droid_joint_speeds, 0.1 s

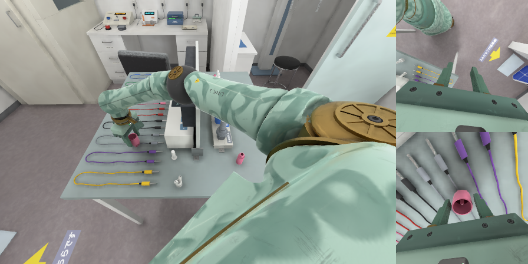R joints 88 9 -116 43 127 -76 24, 602 -136 44, 1 2 -100, -50 86 1, 54. L joints 135 70 -108 130 151 -118 68, 338 295 331, 1 0 -100, 50 87 0, 42. Torso joints 363. Base. Head -45 50. Camera 112 -54 575, 45 -45 -77, -71 -71 0

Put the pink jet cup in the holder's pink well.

[-0.01, -0.01, 0.00, -0.02, 0.00, 0.00, 0.00, 0.66, 0.00, 0.00, 0.00, 0.00, 0.00, 0.00, 0.00, 0.62, 0.000, 0.000, 0.000, 0.00, 0.00, 0.00]
